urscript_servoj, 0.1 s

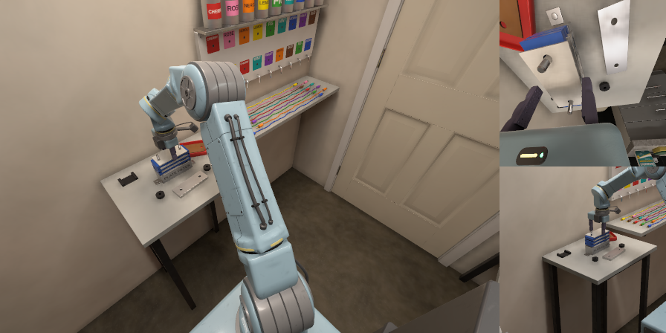R joints 23 40 21 86 -34 67 -106, 621 -101 105, 0 -1 -100, -100 0 0, 66. Torso joints 463. Base. Camera -1 128 635, 52 -50 -69, -70 -72 0
servoj([0.3982, 0.6938, 0.3585, 1.5061, -0.5985, 1.1635, -1.8527])
rq_move(21)
set_torso([0.463])
set_base([0.000, 0.000, 0.0000])

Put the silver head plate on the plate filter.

servoj([0.4307, 0.6206, 0.3753, 1.5769, -0.5850, 1.1656, -1.8823])
set_base([0.000, 0.000, -0.0001])
